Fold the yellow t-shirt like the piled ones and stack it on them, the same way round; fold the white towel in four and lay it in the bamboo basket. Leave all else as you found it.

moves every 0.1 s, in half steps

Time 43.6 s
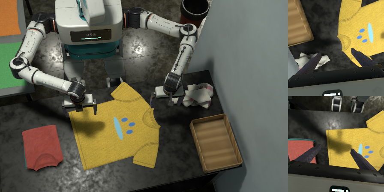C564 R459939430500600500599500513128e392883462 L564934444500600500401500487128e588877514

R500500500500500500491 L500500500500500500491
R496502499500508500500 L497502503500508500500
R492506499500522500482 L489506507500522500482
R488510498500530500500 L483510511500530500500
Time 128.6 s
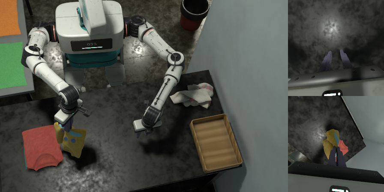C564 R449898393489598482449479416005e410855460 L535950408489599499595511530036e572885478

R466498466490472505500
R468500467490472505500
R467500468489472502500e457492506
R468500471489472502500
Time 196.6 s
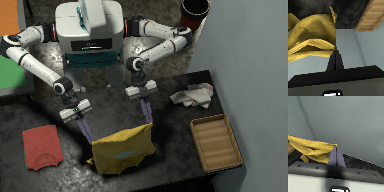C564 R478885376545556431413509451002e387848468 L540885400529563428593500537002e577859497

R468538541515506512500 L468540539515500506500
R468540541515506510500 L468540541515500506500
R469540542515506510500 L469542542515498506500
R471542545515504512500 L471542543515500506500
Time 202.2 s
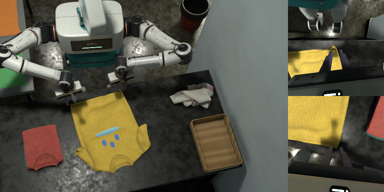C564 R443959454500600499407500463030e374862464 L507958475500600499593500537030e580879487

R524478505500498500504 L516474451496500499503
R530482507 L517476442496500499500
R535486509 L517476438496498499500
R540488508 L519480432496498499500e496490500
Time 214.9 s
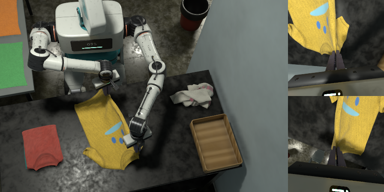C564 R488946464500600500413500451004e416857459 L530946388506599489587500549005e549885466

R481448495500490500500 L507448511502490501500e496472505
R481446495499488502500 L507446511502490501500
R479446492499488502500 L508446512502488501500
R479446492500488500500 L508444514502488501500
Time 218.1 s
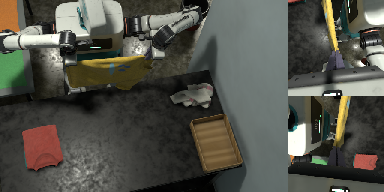C564 R450885473497598520514520403004e383846472 L536885485479596517487480597005e589856527

R495506526514492503500 L491506548515492506500e509508522
R497508526514494503500 L492508544515494506500e508508520
R495508524514496503500 L494508540516494504500e508510518
R496506522514496503500 L494506534514496503500e506508513
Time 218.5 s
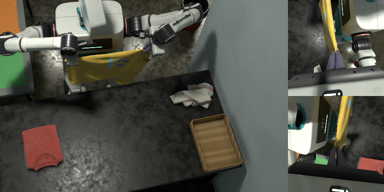C564 R450886478494596529518529406004e384848470 L535887495474593525482470594005e591858532

R497504514 L497504520507498503500
hold
hold
hold
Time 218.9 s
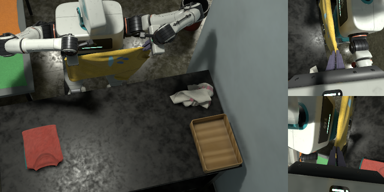C564 R449887481493594533519534408004e384848469 L534887498473592529481466592005e592859533

hold
hold
hold
hold
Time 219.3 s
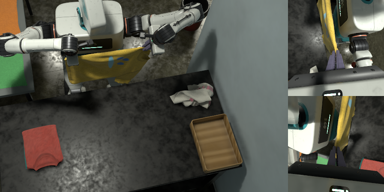C564 R449887481493594533519534408004e384848469 L534887498473592529481466592005e592859533

hold
hold
hold
hold
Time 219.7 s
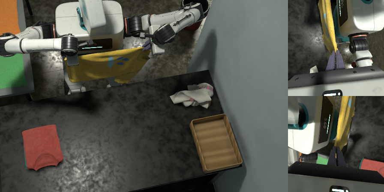C564 R449887481493594533519534408004e384848469 L534887498473592529481466592005e592859533

hold
hold
hold
hold
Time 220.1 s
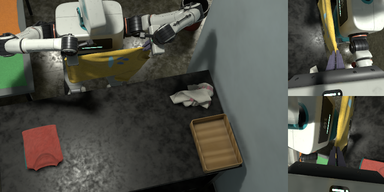C564 R449887481493594533519534408004e384848469 L534887498473592529481466592005e592859533

hold
hold
hold
hold
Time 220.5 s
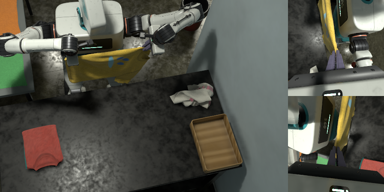C564 R449887481493594533519534408004e384848469 L534887498473592529481466592005e592859533

hold
hold
hold
hold
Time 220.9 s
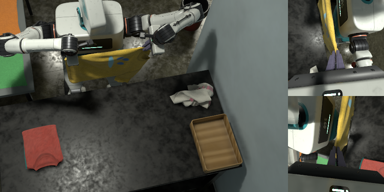C564 R449887481493594533519534408004e384848469 L534887498473592529481466592005e592859533

hold
hold
R502510501501500498500 L500510500501500498500
R504520501 L502520501
R501528503 L502526501501500498500e512522490
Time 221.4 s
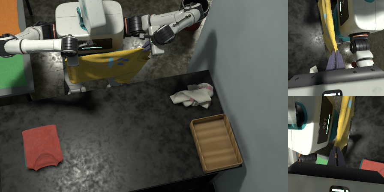C564 R449889481493594533519534408004e383849469 L534889498474592529481466592005e592860533

R501534503 L501532503501502498500e516528487
R501538503 L501536503501502498500e513528488
R502538501 L501538503501500498500e512530490
R502540501 L502542501500500496500e512530490
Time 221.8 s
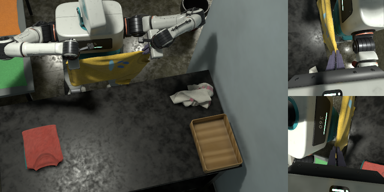C564 R450897481493594533519534408004e382852467 L535897499475592530481465592005e596867530

R502542501 L503544499
R503546499 L503546499501502496500
R503548497e497514490 L505548498
R504546495e499512491 L506546496501502496500
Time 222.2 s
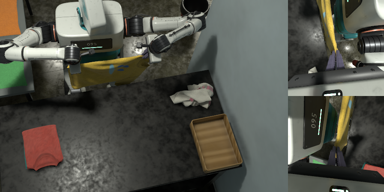C564 R450908481493594533519534408004e381855465 L535908498478593530481466592005e598872529

R508542490e502512490 L505542491500502496500
R508536478496500499500 L507534475496502494500
R511530464492502499500 L513530460492502493500
R512526455490502498500 L514526450489502494500
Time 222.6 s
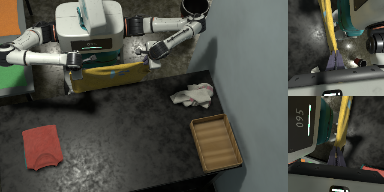C564 R452916476494595531519531407004e382858462 L537916493483594528481469593005e598873527

R512524451488500498500 L513524447489502494500
R513522449491500497500 L511522447491502495500
R513520447493502497500 L511520447491502495500e491486479
R511520447492502499500 L512520445493502495500e489484479
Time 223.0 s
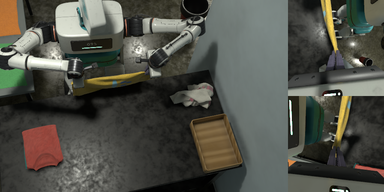C564 R455921465496597524519525405004e384860460 L540921481487597522482476595005e596871522

R511520448492500499500 L512520445493502495500
R511522448494500498500 L512522445495500496500
R511524448494502498500e512508492 L512522445495500496500
R509526448 L511524447495502496500
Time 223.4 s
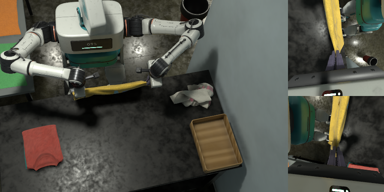C564 R457925455497598521518521404004e387863458 L542925471490597520482479596005e594870516

R511526448496500500500 L509526448495502496500
R511528448496500500500 L509528446495500496500
R510528450496500499500 L511530447497500497500e486498469
R509530452 L511530448499502497500e482496468
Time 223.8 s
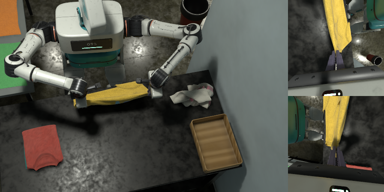C564 R459931443497598518518519403004e391867455 L544931459493598517483482597005e590869508

R508532450 L508530450499502497500
R507532452498502499500 L508530450500500496500
R507530452 L510532450500500496500
R509532454 L507532452499502497500
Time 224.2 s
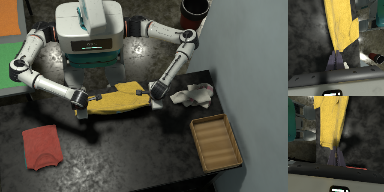C564 R461939431497598518517518403004e395872452 L547939446496598518483482597005e586870500

R508534456 L507532452499502497500
R508532456 L507532453
R505532457 L506532455e480508469
R505532459500502500500 L508532456498500499500e479508471
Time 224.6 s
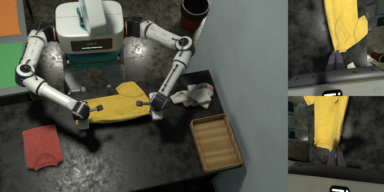C564 R463945423497598518517518403004e401877449 L548945437497598518484482597005e581873492

R505532459 L505532457e480514469
R506534462 L505534459e480518469
R506532462 L506532460498502499500
R506530462 L506530462
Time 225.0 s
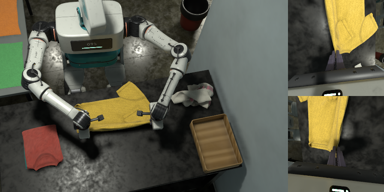C564 R464954413497598518516518403004e407883447 L549954426497598518485482597005e576877485

R505530463 L505530463
R504530467 L504530465
R506528468 L504528467
R505528470 L505526470
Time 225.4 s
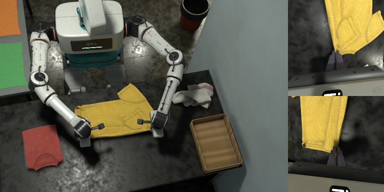C564 R465959406497598518516518403004e414888447 L550959420497598518485482597005e571882478

R505526470 L505526470
R504524472 L504526472
R504522472 L503522474
R503520474 L503520475
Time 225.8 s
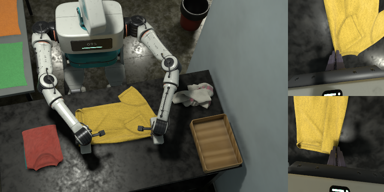C564 R466966399497598518516518403004e424894447 L551966412497598518485482597005e566887474

R504518478 L502518477
R501512485 L503510486
L501504496
L500502500
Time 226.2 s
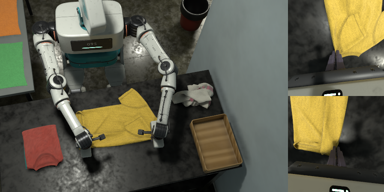C564 R466968396498598518516518403004e432899450 L552968410497598518485482597005e563890471

hold
hold
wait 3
R501500498500500500515 L501502498500500500514
R501498498500500500534 L501500496500500500534
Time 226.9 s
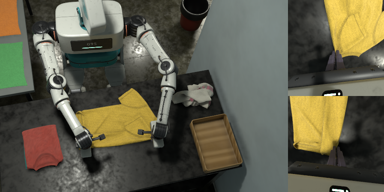C564 R466968396498598518516518403004e432899450 L552968409498598517485482597005e563890471

R501498496 L500498496
R501496496 L500498496
R501496498 L501496496
R499494497 L501494498
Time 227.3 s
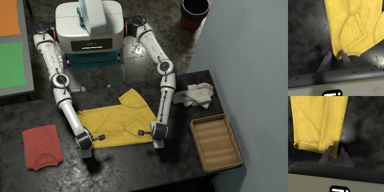C564 R466967395498598518516518403038e435899451 L552967409498598518485482597039e562890471

R501490498e515500506 L499488497
R503484499e513496505 L500484500
R500488500e511498504 L500488500
Re504500501
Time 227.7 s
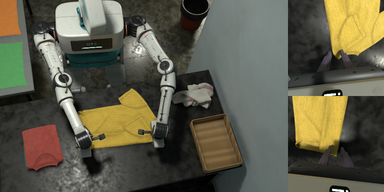C564 R466964395498598517516517403038e438899452 L552965408498598517485483597039e562889471

hold
hold
R500488500498500499500e453478483 L498486506498500499500e508480507
R499478502496500500500 L497472509
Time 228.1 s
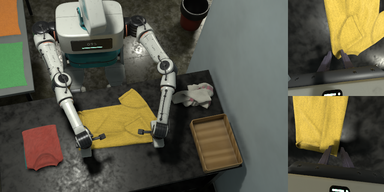C564 R466965395497598517516518403038e434897451 L552964409498598517485483597039e562887472

R499470508 L493464519496500500500
R501468515496502499500 L490466528496500500500
R500468523494502498500 L486468537496500500500
R495468530494500498497 L480472544
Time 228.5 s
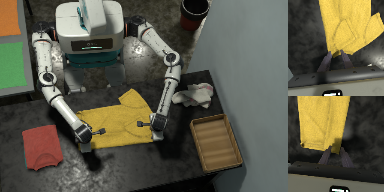C564 R466957398498599513515513402038e420889447 L549956415498599513485486598039e570880478

R498472535494500498497 L479476550498500499500
R499474542496500499497 L477480556496500499500e535470543
R497478548496500499500 L475482561496500500500e533468544
R496482550496500499500 L474486565497500501500e531478542
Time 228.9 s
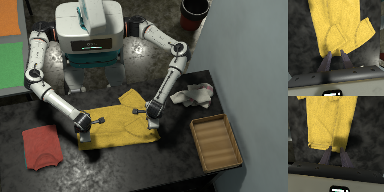C564 R465951407499600508515509402035e407881448 L544951427499600510485490598039e577873487

R496486552496500499500 L474490565497500501500
R497490554496500499500 L471494566498500499500
R496492556496500500500 L470496568498500499500
R496496556496500500500e471476510 L470498568497500501500e521490536
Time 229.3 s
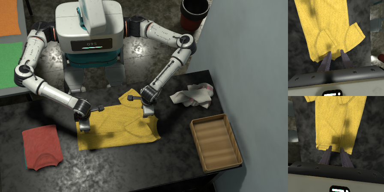C564 R465949419499600504515504401035e398877449 L538950442499600507485493599039e584871496

R496502556496500499500 L472502571497500501500
R496504556496500499497 L472506571498500499500
R495508554496500499497 L471510566498500499500
R496514552496500500500 L474514565497500501500
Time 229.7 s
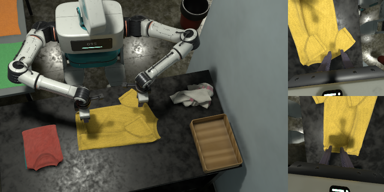C564 R464949430500600500515500401035e392873451 L533950455500600504484496599039e588870503

R496520550496500500500 L475518561497500501500e509498521
R498524546496500499500 L477522557498500499500
R497528537496500499500 L476526553498500499500
R497532531496500500500 L480530548496500500500
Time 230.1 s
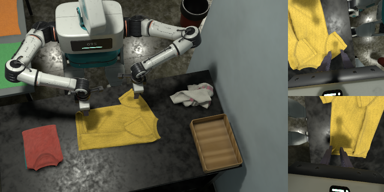C564 R463955441501600496515496401032e389873452 L526956470500600501484499599039e590870506

R499536525 L483536541
R499536519e503506497 L486540533
R498536512 L490540522
R500532506 L495538513
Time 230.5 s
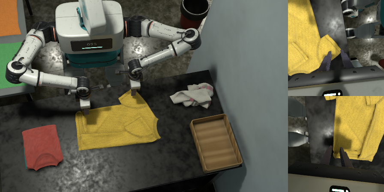C564 R463963446500600495515495401032e390874451 L523964477500600500484500599039e590873504

R501522503 L497528507
L499512502
hold
R500500500498500499500
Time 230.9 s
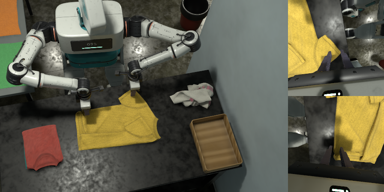C564 R463966446500600495515495401032e391876451 L523968478500600500484500599039e590874503

L500500500
hold
R499504497 L501502498
R499512497 L501506496
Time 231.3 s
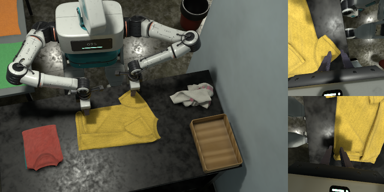C564 R463966446500600494515494401032e391876451 L523968478500600500484500599039e590875503

R501518496 L502510494
R501518496 L502510494
R501514498 L502508494
R501510498
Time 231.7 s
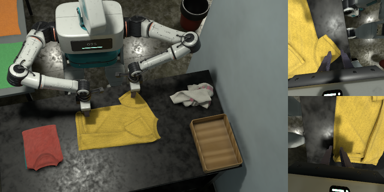C564 R463970445500600494515494401032e391878450 L524970477500600500484500599039e590876502

L501504498
R500504500
hold
R500506500 L500506500
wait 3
R500506500500500500496 L500506500500500500493
hold
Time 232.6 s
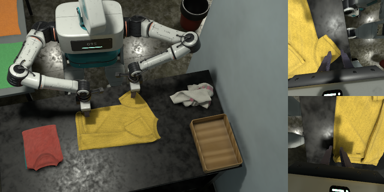C564 R463970445501600494515494401032e391878450 L524970477500600500484500599039e590876502

hold
hold
R500506500500500500496 L500506500500500500496
R501506498 L501506498
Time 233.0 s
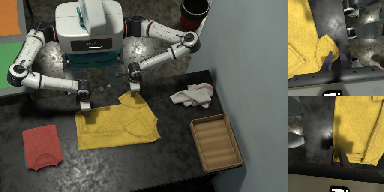C564 R463970445501600494515494401025e391878450 L523970477500600499484501599029e589876502

R499506497502500501496 L501506496500500500495
R500506496 L502506494
R500506496500500500497 L500506494502500501495
L500506494
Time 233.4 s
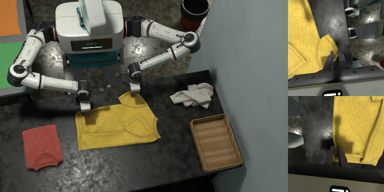C564 R463970444501600494515494401018e391878450 L524970476500600499484501599019e589876501

R500506496502500501496 L502506494500500500495
L503506493
R500508496502500501486 L503506493500500500486
L500506494
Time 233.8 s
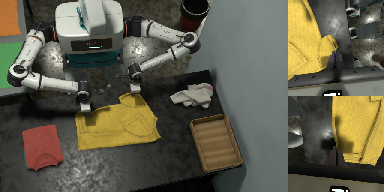C564 R463970443501600495515494401003e391879450 L524970474499600500484500599004e589876501

R499508497 L500506494
R500506494 L501506492
R500506489 L502506490
R501508492 L502506490
